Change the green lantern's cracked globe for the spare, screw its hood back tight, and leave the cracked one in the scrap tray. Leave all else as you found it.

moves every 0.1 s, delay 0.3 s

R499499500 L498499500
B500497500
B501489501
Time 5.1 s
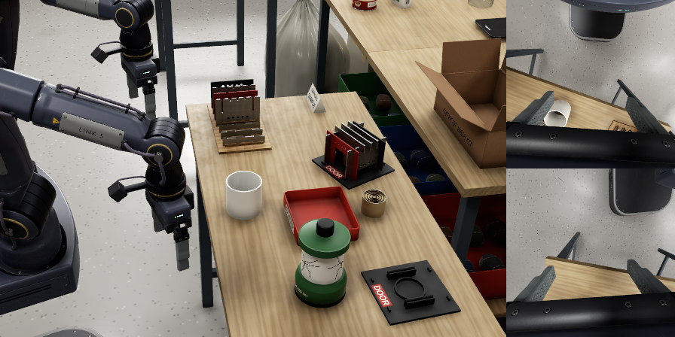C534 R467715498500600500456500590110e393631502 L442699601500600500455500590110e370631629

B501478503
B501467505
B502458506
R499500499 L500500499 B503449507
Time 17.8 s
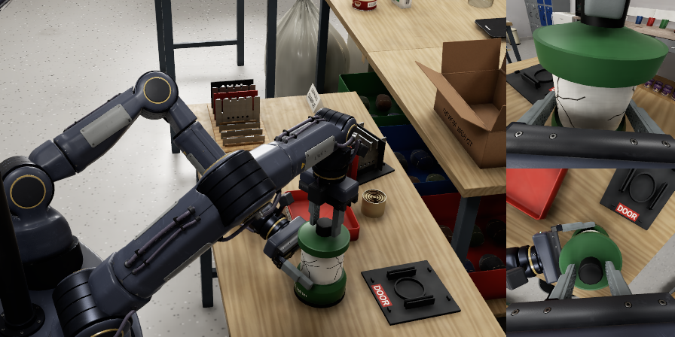C534 R542725525500600500573500431044e498652461 L545753523572530438435500424101e451684590

R499499499500547500500
R499499500500556499500
R498499500500556499500
R498499500500556500500
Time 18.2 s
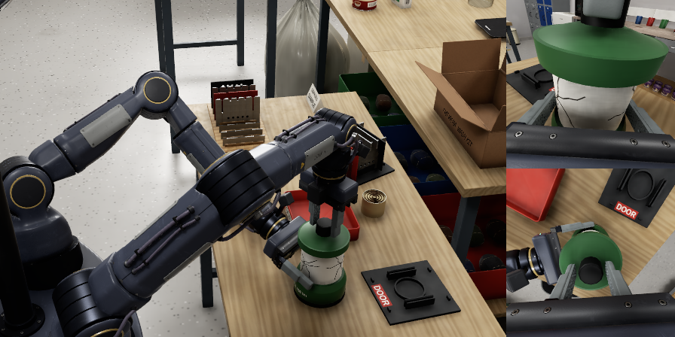C534 R542725525500600499563500423044e498652462 L545753523572530438435500424101e451684590

R499499500500556500500
R499499500500555500500
R499499500500555500500
R499499499500556500500
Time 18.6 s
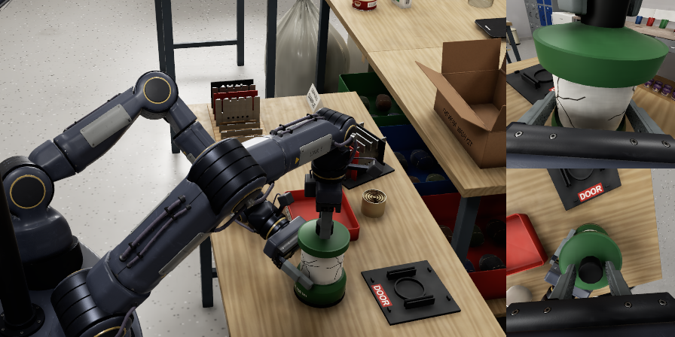C534 R542725525500600500484499401044e494649465 L545753523572530438435500424101e451684590

R499499499500556499500
R499500500500556499500
R499500500500556500500
R499499500500556500500
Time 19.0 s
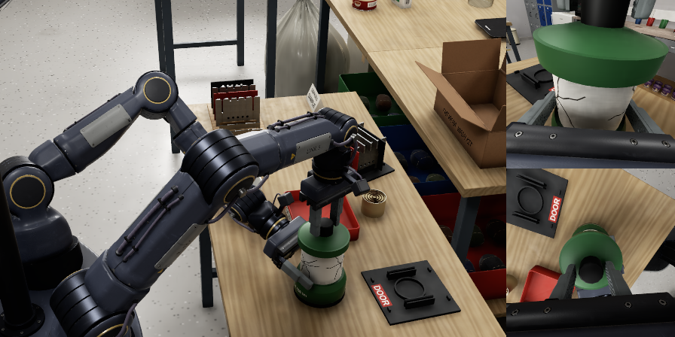C534 R542725525499600500416499445044e491647468 L545753523572530437435500424101e451684590

R499499500500556500500
R499499499500556500500
R499499499500555500500
R499499500500556500500
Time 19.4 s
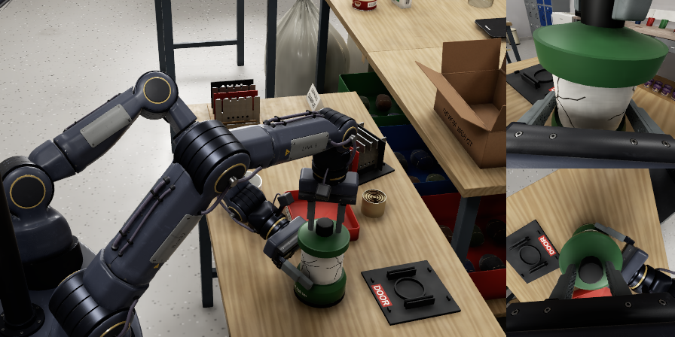C534 R542725525500600500403500525044e488645471 L545753523572530437435500424101e451684590

R499500500500555500500
R499500499500555500500
R498499499500555500500
R498499500500555499500e490499515
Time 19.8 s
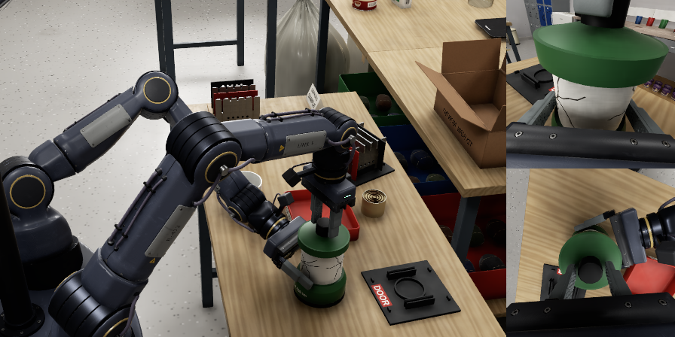C534 R542725525500600500455500589044e485644475 L545753523572530437435500424101e451684590

R499499500500556499500
R499499500500557500500
R500499499500555500500
R499500499500555500500
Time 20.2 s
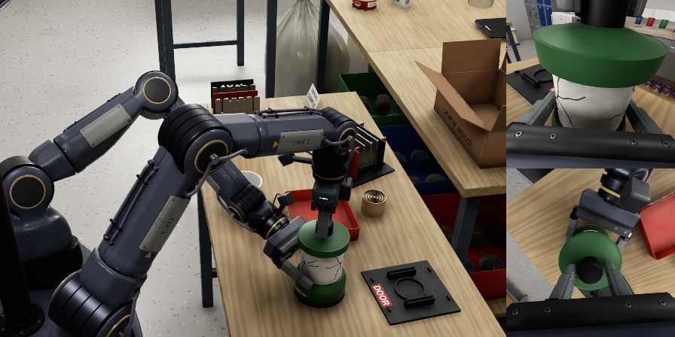C534 R542725525500600500534500594044e481643480 L545753523572530437435500424101e451684590

R499499499500556499500
R499499500500556499500
R499500500500556500500
R499500499500557500500
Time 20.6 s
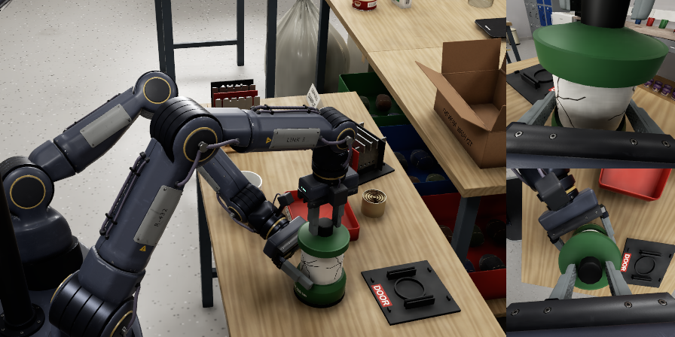C534 R542725525500600500593500537044e477643486 L545753523572530437435500424101e451684590

R499499499500554500500
R499499500500544500500
R499499500500530499460
R499499499500517499460
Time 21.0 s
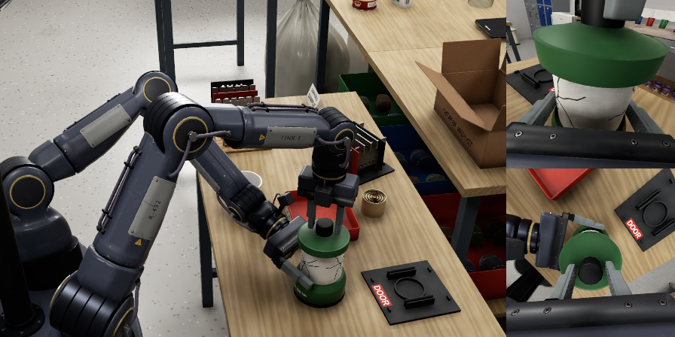C534 R542725525500600500590500456044e474644492 L545753523572530437435500424101e451684590

R499499499500507500460
R499500499500503500500
R499500500500501500465
hold
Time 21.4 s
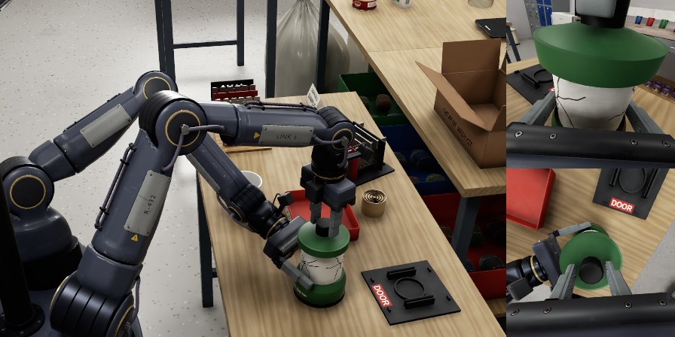C534 R542724525500600500558499419044e472645496 L545753523572530437435500424101e451684590

hold
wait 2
R499500500500477500500
R499500500500453500500
R499500500500445500500
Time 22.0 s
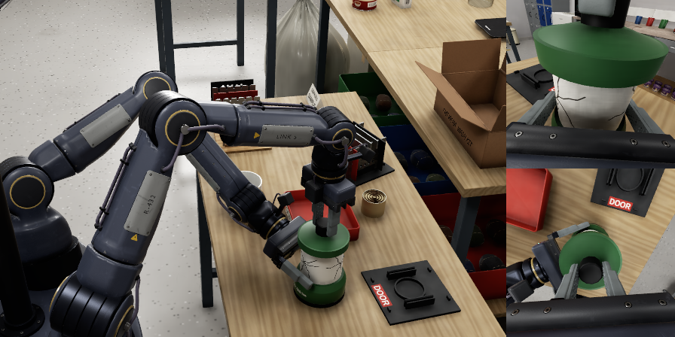C534 R542724525500600499556499417034e472645496 L545753523572530437434500424101e451684590

R499500500500445500500
R499500500500444500500
R499500500500445500500
R499500500500445501500
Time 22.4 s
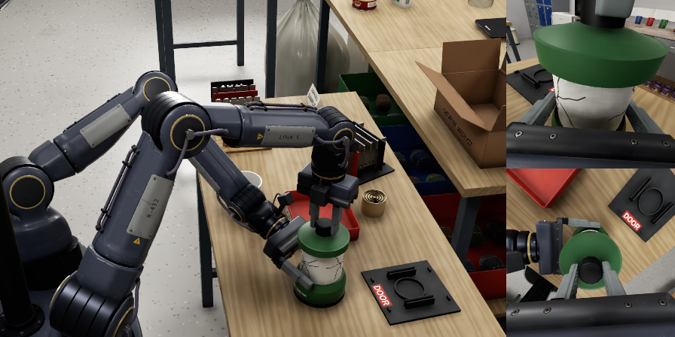C534 R542724525500600500591499458034e474644491 L545753523572530437434500424101e451684590

R499500500500444501500
R499500500500444501500
R499500500500444501500
R499500500500445501500
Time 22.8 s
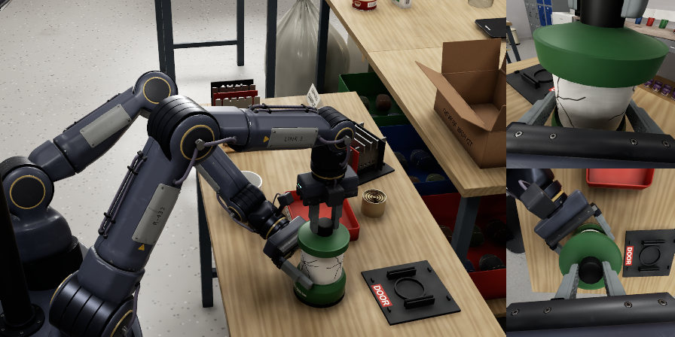C534 R542724525501600500592499539034e477643485 L545753523572530437435500424101e451684590

R499500500500444501500
R499500500500444501500
R499500500500444500500
R500500500500444500500
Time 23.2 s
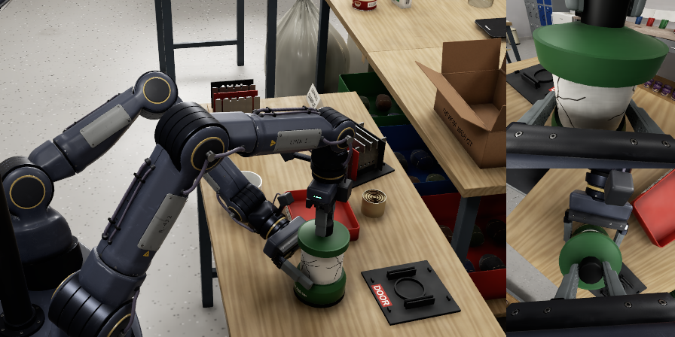C534 R542724525501600500533499595034e481643480 L545752523572530438435499424101e451684590

R500500500500444500500
R500500500500444500500
R499500500500443500500
R499500501500445500500
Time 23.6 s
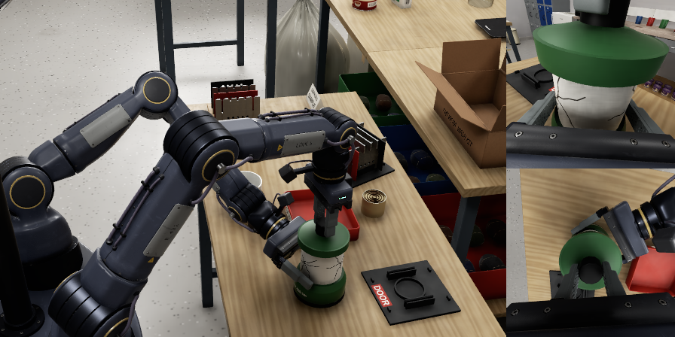C534 R542724525500600500451499587034e485644475 L545753523572530438435500424101e451684590

R499500501500444500500
R499500501500444500500
R499500500501444500500
R499500500501445500500
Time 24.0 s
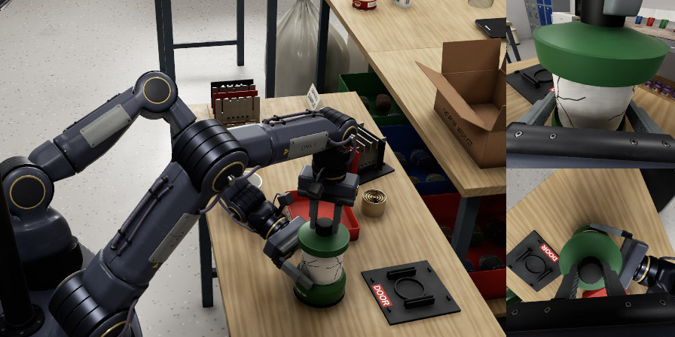C534 R542724525499600500402499522034e488645471 L545753523572530438435500424101e451684590

R499500500500444500500
R499500500500444500500
R499500500500444500500
R499500500500444500500
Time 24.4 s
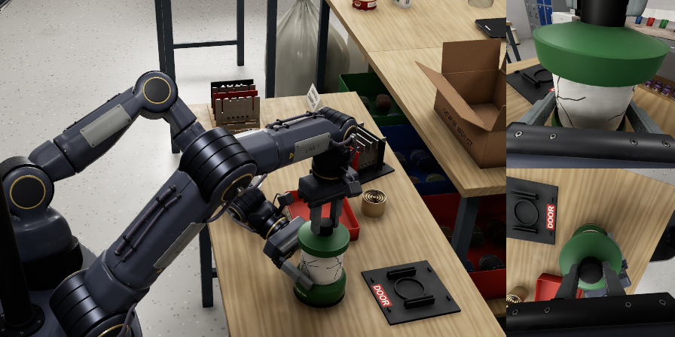C534 R542724525500600500418500443034e491647467 L545753523572530438435500424101e451684590

R499500500500444500500
R499500500500444500500
R499500500500447500500
R499500500500458500500
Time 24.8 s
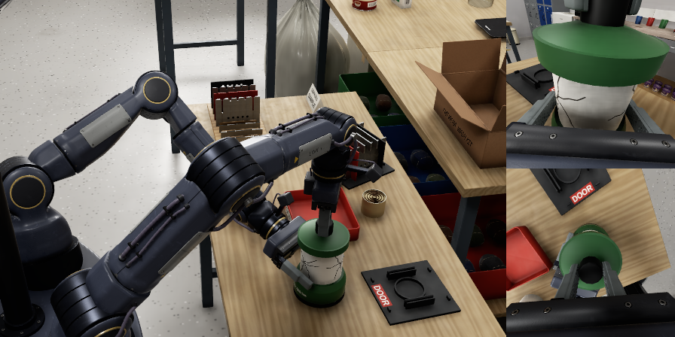C534 R542724525500600500488500401034e495649464 L545753523572530437435500424101e451684590

R499500500500470500510
R499500500500482500500
R499500500500492500500
hold
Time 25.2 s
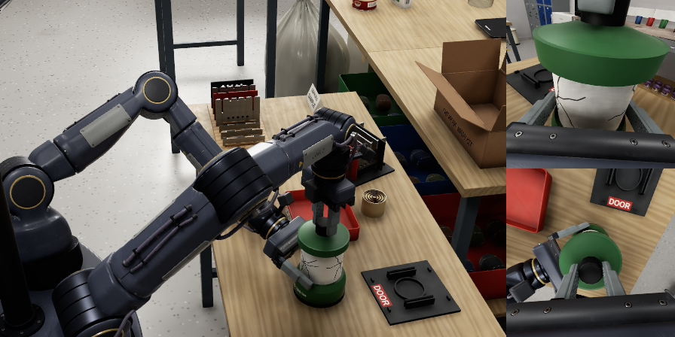C534 R542724525500600500559500420034e497652461 L545753523572530437435500424101e451684590

hold
R499499499500500500500
hold
hold
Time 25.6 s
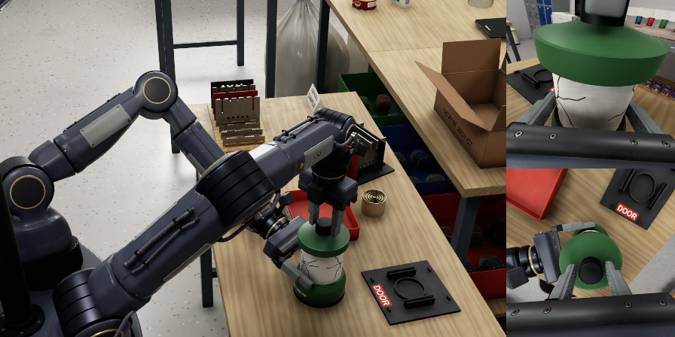C534 R542724525500600500572500431044e498652461 L545752523572530437435500424101e451684590

hold
R499499500500523500500
R499499500500546500500
R499499500500556500500
R499499500500557500500
R499499500500555500500
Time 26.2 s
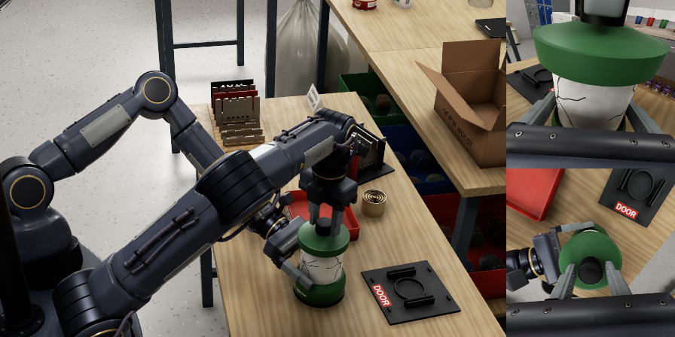C534 R542724525500600500563500422044e498652461 L545752523572530438435500424101e451684590

R499499499500555500500
R499499499500556500500
R499499500500555500500
R499499500500557500500
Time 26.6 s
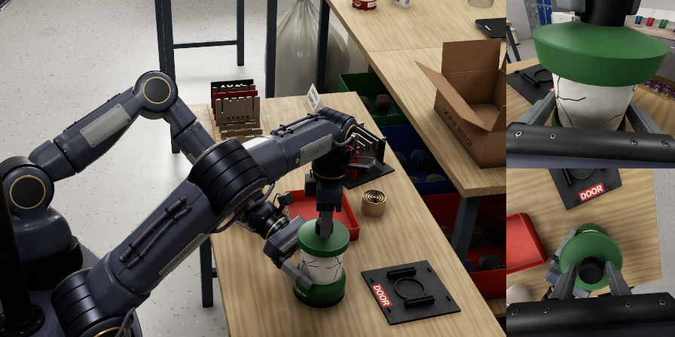C534 R542724525500600500485500401044e495649464 L545752523572530437435500424101e451684590

R499499499500555500500
R499500499499555500500
R499500500499556500500
R499499500500555500500
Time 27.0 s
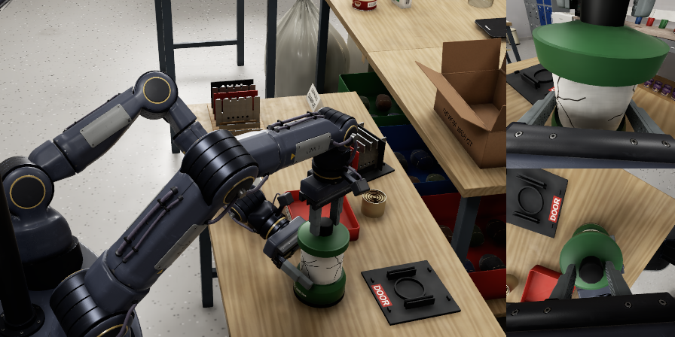C534 R542724525499600500416500446044e491647468 L545752523572530437435500424101e451684590

R499499500500555499500
R499499499500557500500
R499500500500555500500
R499499500500555500500
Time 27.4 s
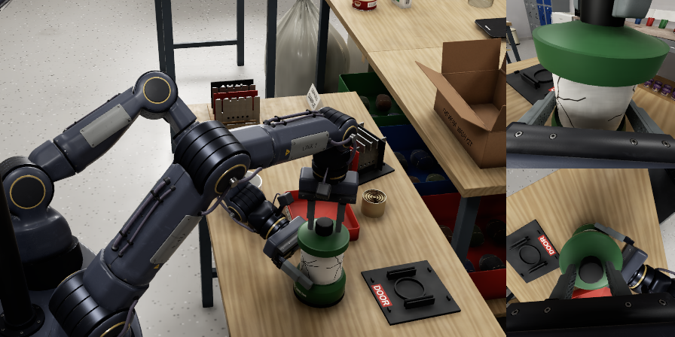C534 R542724525499600500403499525044e488645471 L545752523572530437434500424101e451684590

R499499500500556500500e491497514
R499499499500555500500
R499500499500556500500
R499500499500556500500
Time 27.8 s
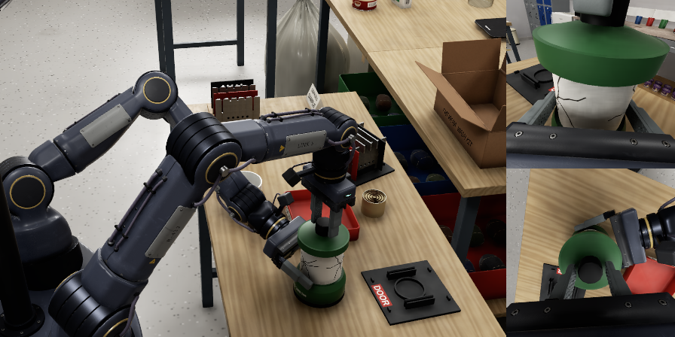C534 R542724525500600500454500589044e485644475 L545752523572530437434500424101e451684590

R499499500500555499500
R499499500500555499500
R499500499500557500500
R499500499500556500500
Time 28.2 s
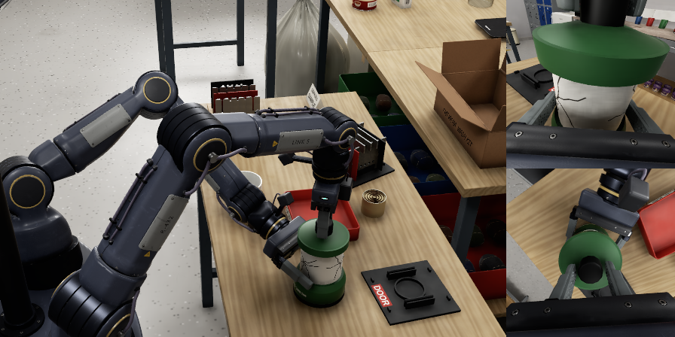C534 R542724525500600500536500593044e481643480 L545752523572530437434500424101e451684590

R499499500500556500500
R499499500500556500500
R499500499500557500500
R499499499500557500500
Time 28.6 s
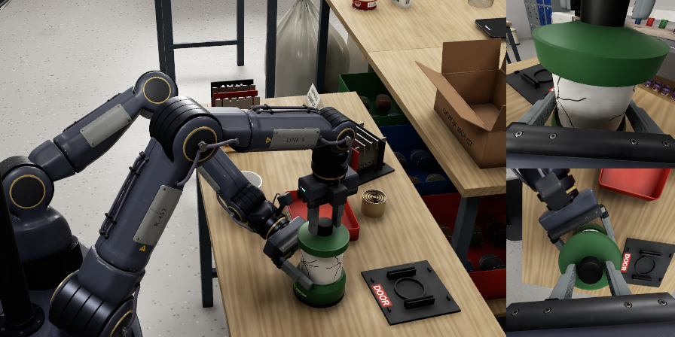C534 R542724525500600500593500537044e477643485 L545752523572530437434500424101e451684590

R499499499500553500500
R499499500500543499500
R499500500500529499460
R500500499500517500460
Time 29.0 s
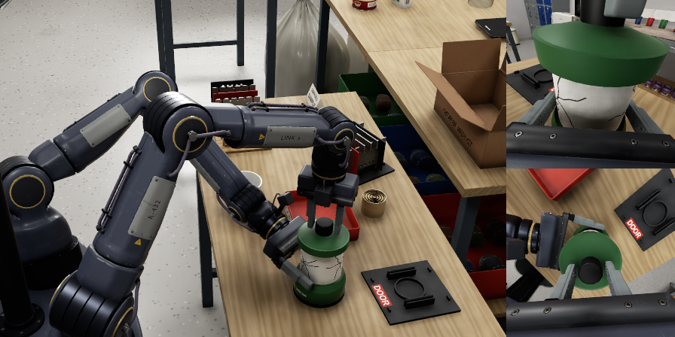C534 R542724525500600500590500455044e474643491 L545752523572530437434500424101e451684590

R500499499500508500460
R499499499500503500500
R498499500500500500460
hold
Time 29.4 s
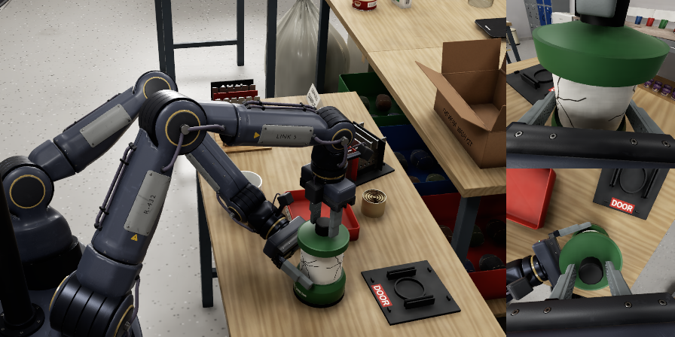C534 R542724525500600500558500419044e472644495 L545752523572530437434500424101e451684590

hold
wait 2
R499499499500477500500
R499499499500454500500
R499499499500445500500
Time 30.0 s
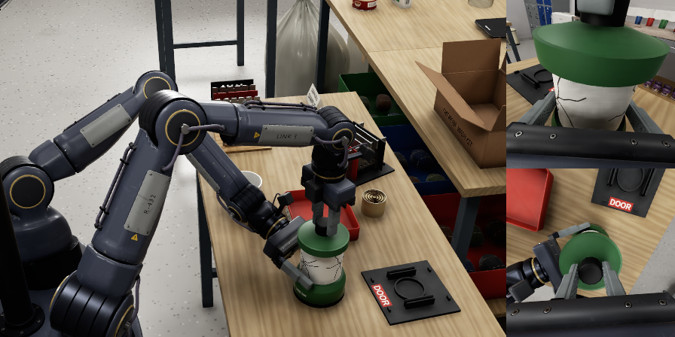C534 R542724525500600500556500417034e472644495 L545752523572530437434500424101e451684590

R499499499500444500500
R500499499500444500500
R500499499500444500500
R500499499500444500500
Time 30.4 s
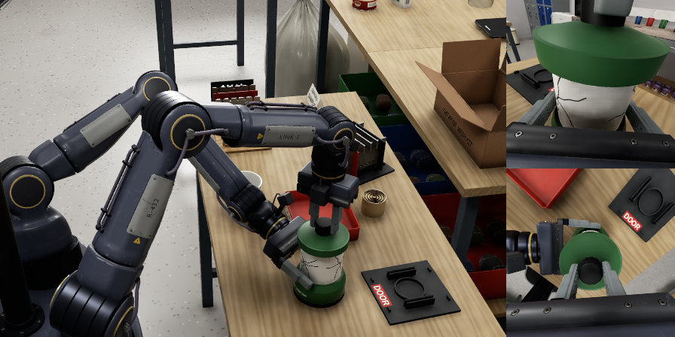C534 R542724525500600500591500458034e474643491 L545752523572530437434500424101e451684590

R500500499500445500500
R500500499500444500500
R500499499500444500500
R501499499500445500500
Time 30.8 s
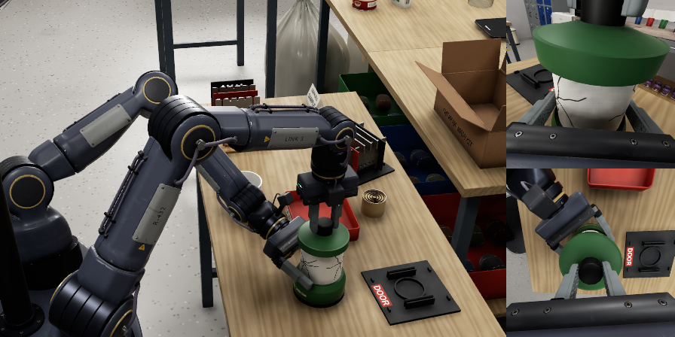C534 R541724525500600500592500540034e478642485 L545752523572530437434500424101e451684590

R501499500500444500500
R500500500500444500500
R500500500500444499500
R500500500500445500500
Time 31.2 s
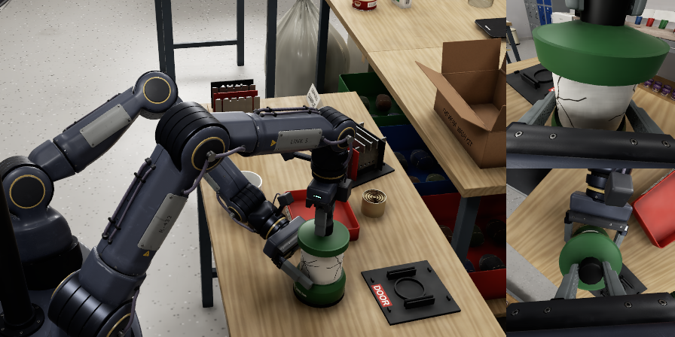C534 R541724525500600500532500595034e481643479 L545752523572530437435499424100e451684590

R501499500500444500500
R501500500500444500500
R500500501500444499500
R500500501500444499500
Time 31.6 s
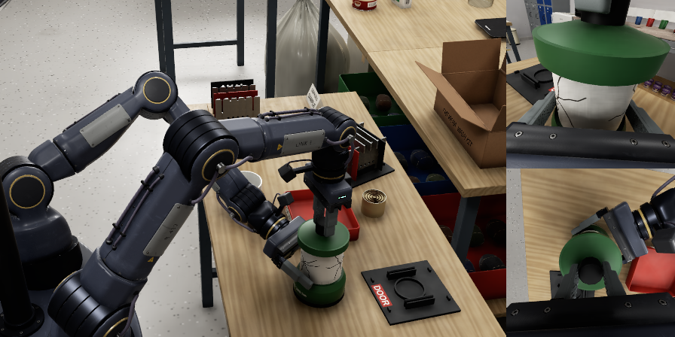C534 R541724525499600500451500587034e485644475 L545752523572530437435499424100e451684590

R500500501501444500500
R500499501501444500500
R500499501500444500500
R499499501500444500500
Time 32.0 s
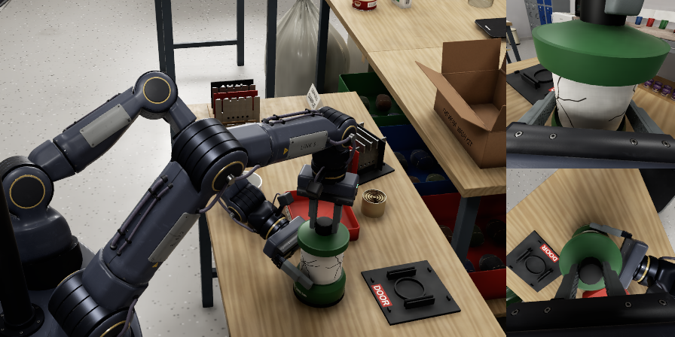C534 R541724525499600500403499523034e488645471 L545752523572530438435499424101e451684590

R499499501501444500500
R499499501501444500500
R499499501500443500500
R499499501500443500500
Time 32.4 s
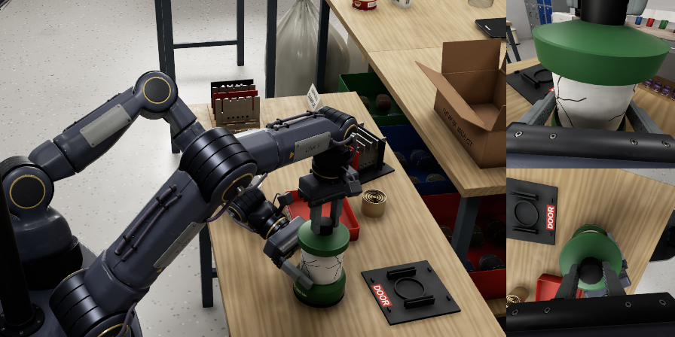C534 R542724525500600499418499443034e492647468 L545752523572530437435499424101e451684590

R499499500500444500500
R499499500500444500500
R499499500500447500500
R499499500500456500500
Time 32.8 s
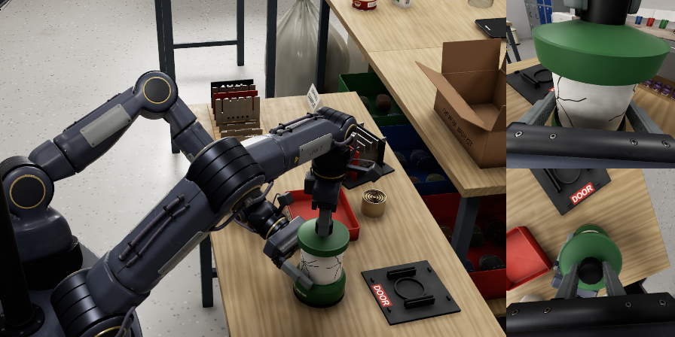C534 R542724525500600500488500401034e495649464 L545752523572530438435500424101e451684590

R499499500500470500510
R499499500500482500500
R499499499500492500500
R499499499500497500500
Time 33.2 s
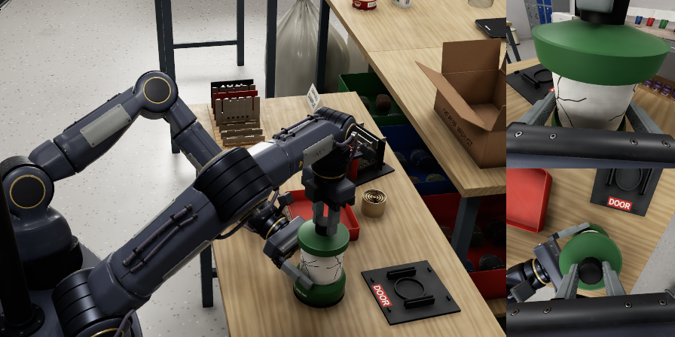C534 R542724525500600500559500420034e497651462 L545752523572530437435500424100e451684590

hold
hold
hold
hold
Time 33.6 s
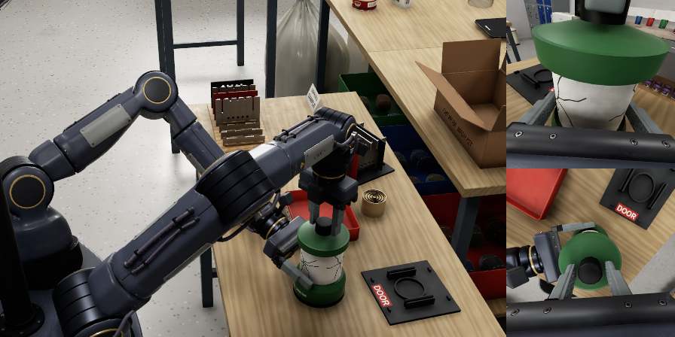C534 R542724525500600500573500431044e498652461 L545752523572530437434500424100e451684590

hold
hold
R499499501
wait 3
R499500500500523500500
R499500500500547500500
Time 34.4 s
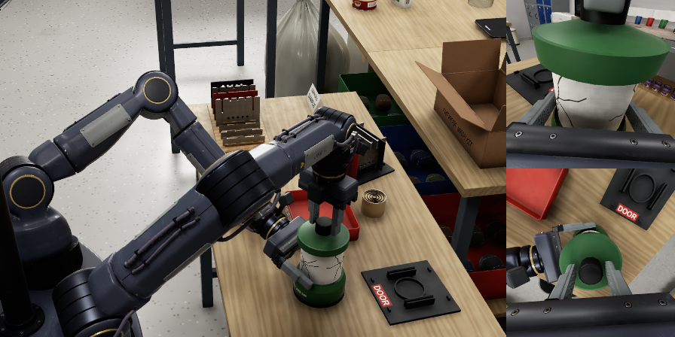C534 R542724525500600500573500431044e498652461 L545752523572530437434500425100e451684590

R499499500500556500500
R499499499500555500500
R499499499500555500500
R499499500500556500500
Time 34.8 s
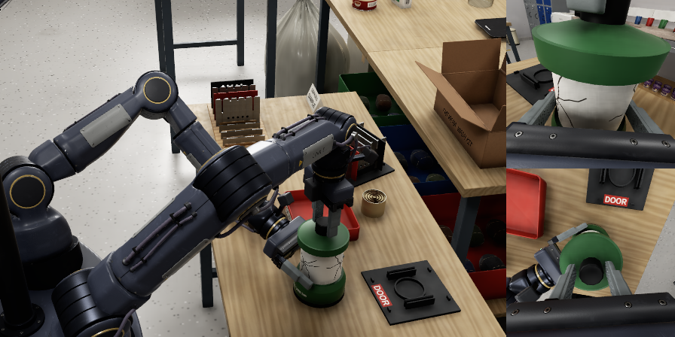C534 R542724525500600500536500407044e497651462 L545752523572530437434500425100e451684590

R499499500500556500500
R499499500500557500500
R498499500500556500500
R498499500500556500500
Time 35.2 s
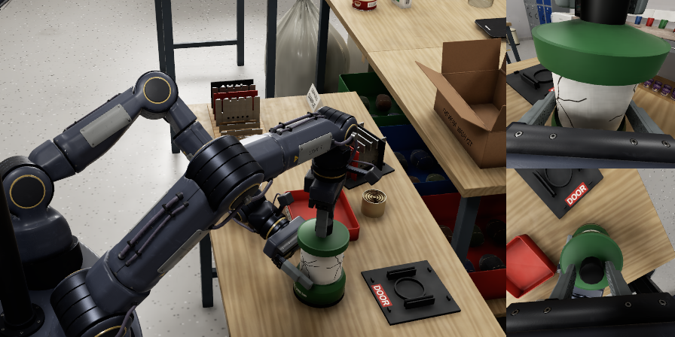C534 R542724525500600500455500411044e494649465 L545752523572530437434500425100e451684590

R499499499500555500500
R499499499500555500500
R499500500500556500500
R499500500500556500500
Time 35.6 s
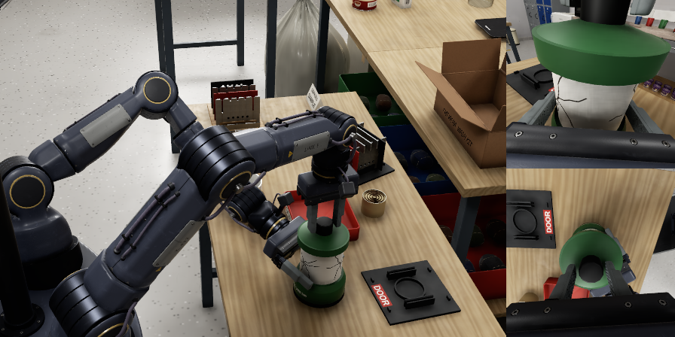C534 R542724525500600500403500474044e491646468 L545752523572530437434500425100e451684590

R499499500500557500500
R499499500500556500500
R499499500500555500500
R499499499500555500500
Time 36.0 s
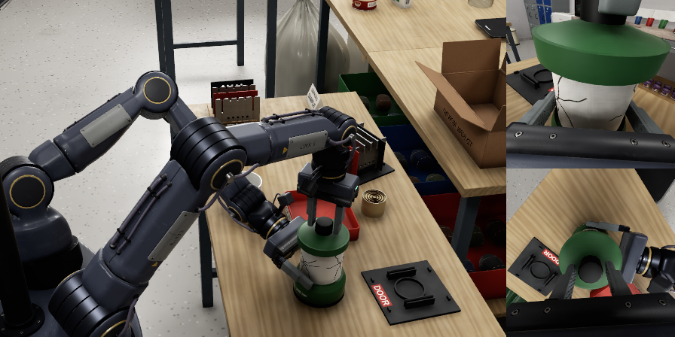C534 R542724525500600500416500555044e487645472 L545752523572530437434500425100e451684590

R499499499500555500500
R499500500500556500500
R499500500500556500500e491500515
R499500499500555500500
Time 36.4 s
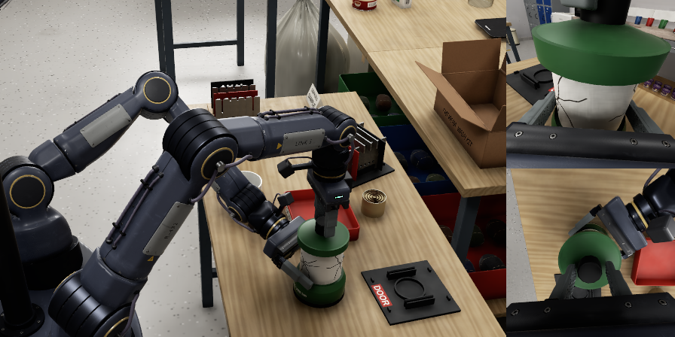C534 R542724525500600500484500599044e484643476 L545752523572530437434500425100e451684590

R499499500500555500500
R499499500500556500500
R499499500500557500500
R499499499500556500500
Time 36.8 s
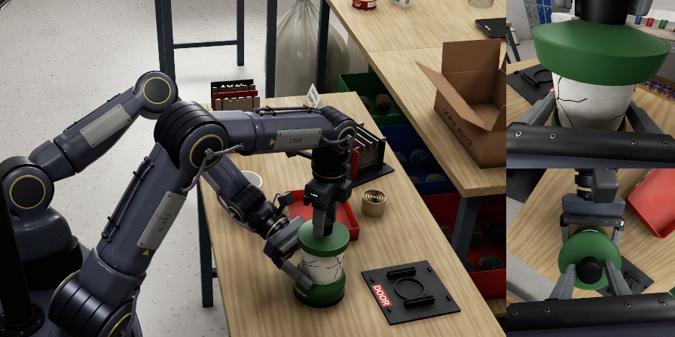C534 R542724525500600500562500579044e480643481 L545752523572530437434500425100e451684590

R499499499500555499500
R499500500500555499500
R499500500500556500500
R499499499500553500500
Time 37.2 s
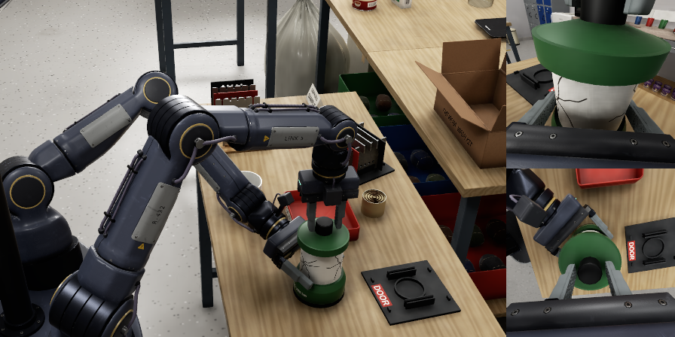C534 R542724525500600500600500506044e477643487 L545752523572530437434500425100e451684590

R499499499500544500500
R499499500500529500460
R499500499500517500460
R499500499500508500460
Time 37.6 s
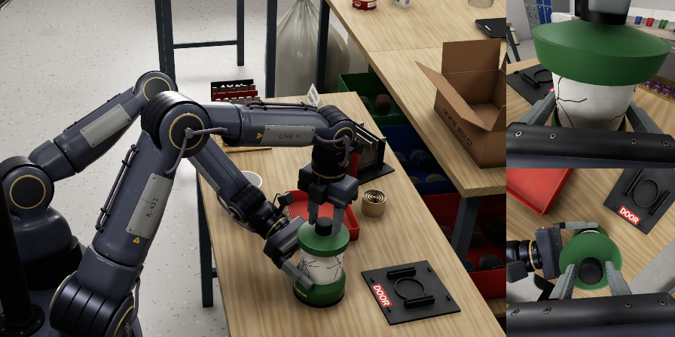C534 R542724525500600500573500432044e473644493 L545752523572530437434500425100e451684590

hold
R499499500500501500465
hold
hold
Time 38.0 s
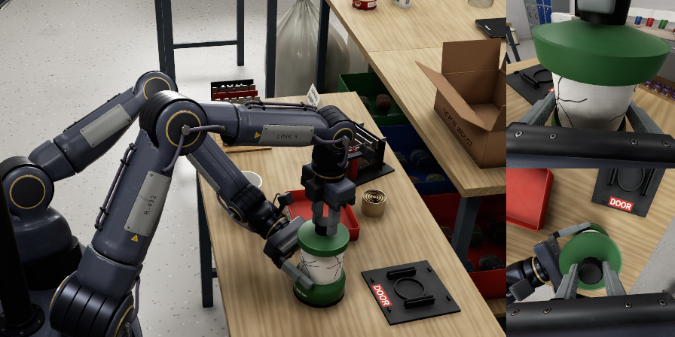C534 R542724525500600500556500417035e472645495 L545752523572530437434500425100e451684590

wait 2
R499499500500476500500
R499499500500453500500
R499499500500445500500
R499499500500445500500
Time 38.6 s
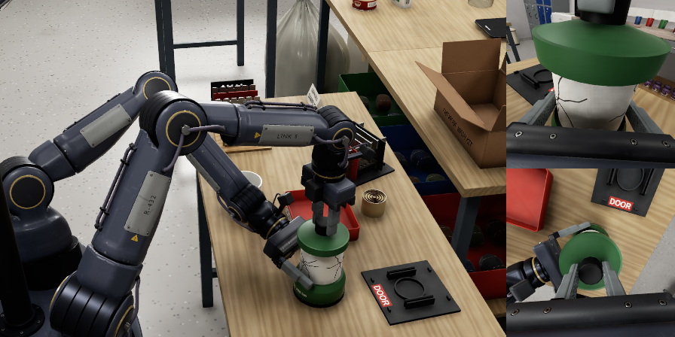C534 R542724525500600500556500417034e472645495 L545752523572530437434500425100e451684590

R500499500500445500500
R500499500500444500500
R500499500501445500500
R500499500501445500500
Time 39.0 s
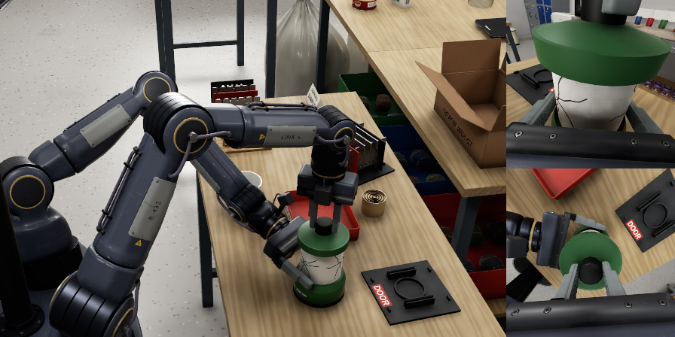C534 R542724525500600500597500478034e475643489 L545752523572530437434500425100e451684590

R500499500500445500500
R500499500500444500500
R500499500501445500500
R500499500500444500500
